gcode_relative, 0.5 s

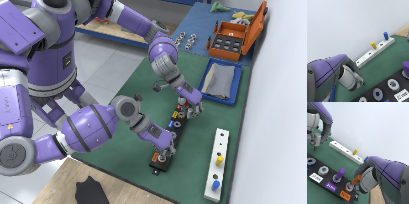R 526 -157 85, 7 1 -100, 100 0 7, 12, tips 15 34 124, 24 60 125, 6 61 124, -10 43 55. L 564 33 92, 7 0 -100, -100 0 -7, 12, tips 15 -35 124, 24 -60 125, 6 -62 125, -10 -43 56. Base. Camera 648 -516 731, -27 63 -73, 92 40 0

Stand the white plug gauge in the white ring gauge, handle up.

T1 G91 G1 X0.4 Y-0.4 Z-2.6 A0.5 B0.2 C0.0 S0.0
T2 G91 G1 X0.0 Y0.0 Z0.0 A0.0 B0.0 C0.0 S0.0
